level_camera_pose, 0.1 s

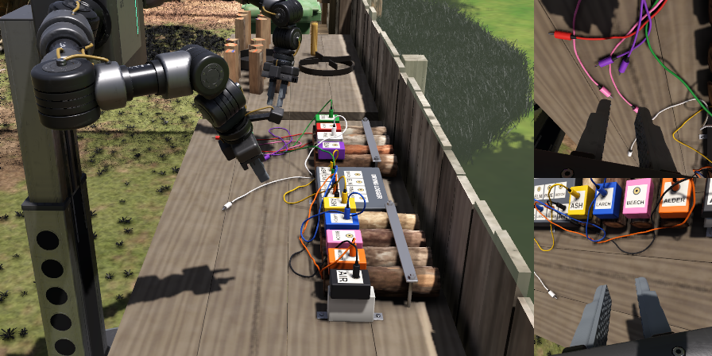R -15 556 1253, 35 85 40, 30 30 -90, 27. L 24 666 2041, -19 94 -29, 83 0 -55, 27. Base. Camera 1701, 0 42 91, 100 0 0
R496639563535585540530530410027 L506667760481594471583500445027 B500500500

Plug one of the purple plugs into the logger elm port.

L506668760
